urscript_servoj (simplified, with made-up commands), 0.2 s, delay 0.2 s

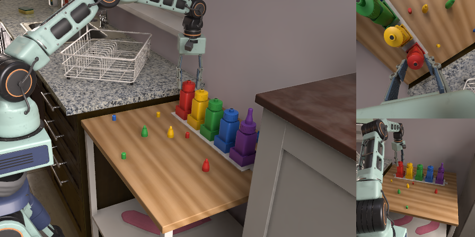R joints -22 56 -23 53 20 74 117, 674 138 145, 0 0 -100, -92 40 0, 56. Torso joints 401. Base. Camera -85 -1015 700, 47 75 -46, 86 -51 5
servoj([-0.3859, 0.9811, -0.4036, 0.9224, 0.3481, 1.2909, 2.0353])
rq_move(151)
set_torso([0.401])
set_base([0.000, 0.000, 0.0000])

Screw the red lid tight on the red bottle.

servoj([-0.3536, 0.9722, -0.3278, 0.9161, 0.2829, 1.2877, 1.6684])
set_base([0.000, 0.000, -0.0001])
